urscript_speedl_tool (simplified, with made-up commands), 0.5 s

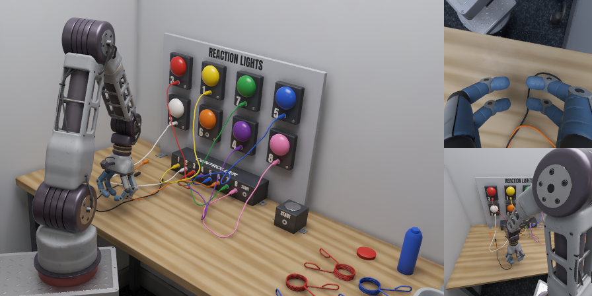R -285 836 1498, -10 97 -22, -89 1 46, 22, tips 18 -19 131, 18 19 131, -18 19 131, -18 -20 131. Base. Camera 893, 3 39 92, 100 -8 0

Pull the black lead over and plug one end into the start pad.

speedl(in_tool([-0.001, 0.032, 0.053, 0.00, 0.04, -0.01]), a=5)
rq_move(211)
set_thumb([0.000, 0.000, 0.000])
set_index([0.000, 0.000, 0.000])
set_middle([0.000, 0.000, 0.000])
set_ring([0.000, 0.000, 0.000])
set_base([0.000, 0.000, 0.000])
